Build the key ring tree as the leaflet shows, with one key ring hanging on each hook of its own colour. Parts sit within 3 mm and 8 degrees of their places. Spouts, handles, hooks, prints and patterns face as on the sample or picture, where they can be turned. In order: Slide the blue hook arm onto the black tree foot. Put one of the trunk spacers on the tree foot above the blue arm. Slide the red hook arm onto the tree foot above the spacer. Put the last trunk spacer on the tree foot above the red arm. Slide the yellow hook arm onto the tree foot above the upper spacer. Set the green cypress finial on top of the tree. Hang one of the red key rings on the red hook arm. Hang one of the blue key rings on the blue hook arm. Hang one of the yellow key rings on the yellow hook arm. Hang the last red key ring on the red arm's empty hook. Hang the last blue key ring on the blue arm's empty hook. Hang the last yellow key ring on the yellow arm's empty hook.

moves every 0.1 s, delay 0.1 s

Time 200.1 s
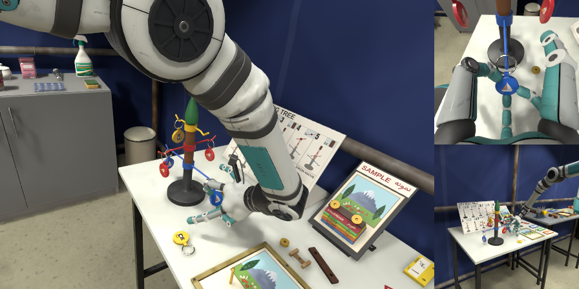C527 R510617390446557563573568501037t500474632i589471645m515522632r485522632l411471645e486505316

Rr499500500
Rt500499500m500501500r500501500
Rr500501500
Rt500497499m502502500r499503500
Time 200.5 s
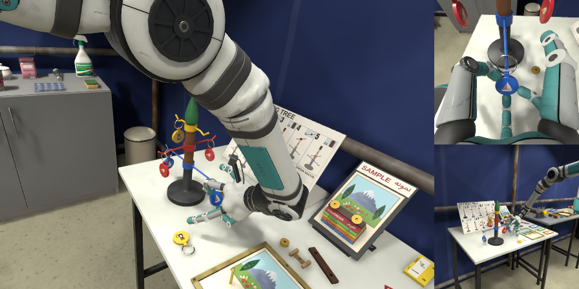C527 R510617390447557563573568501040t500473632i589471645m516524632r483523632l411471645e486505316

Rt500496500m503503502r497504502
Ri502500499r498503501l498500499
Rt500498502i511496494m501501501r499501501l489497494
R500498498t500498501i516495491l484495491
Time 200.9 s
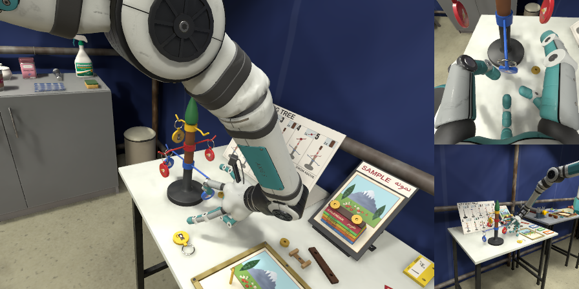C527 R510617390447557563573568501048t500469632i590471645m518526634r481527634l411471645e486505316

R504494493t500499501i515495490l487496492
R509488488499500500500i512496491m501500500r499500500l489496492
R511481481494498497500i508498493l491497493
R510477476489496494500l493498494
